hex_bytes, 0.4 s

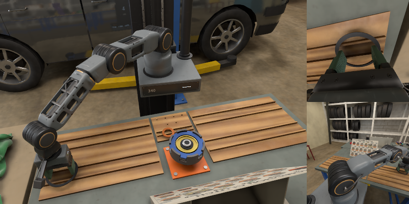R -356 638 406, 0 100 0, -98 0 -21, 68. Base. Camera 673, -3 64 77, 100 5 0

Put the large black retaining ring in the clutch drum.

84D4736DC800800800404800800800
